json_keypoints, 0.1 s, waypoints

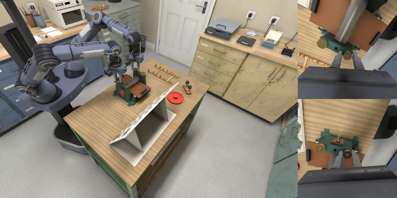R 523 38 148, 0 0 -100, -100 4 0, 24. L 584 189 149, 0 0 -100, -100 -4 0, 32. Base. Camera 914 -609 777, -18 65 -74, 95 30 4
{"right": {"points": [524.0, 38.1, 268.4, 545.5, 37.0, 148.3, 501.3, 38.6, 148.5]}, "left": {"points": [584.2, 188.9, 269.0, 558.0, 188.3, 149.1, 609.8, 190.3, 149.0]}, "base": [0.0, 0.0, 0.000]}

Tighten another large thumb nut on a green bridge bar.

{"right": {"points": [523.7, 38.3, 268.4, 551.1, 37.0, 148.2, 494.9, 39.0, 148.6]}, "left": {"points": [584.2, 188.8, 268.4, 556.0, 188.3, 148.5, 611.8, 190.3, 148.3]}, "base": [-0.1, 0.2, 0.000]}
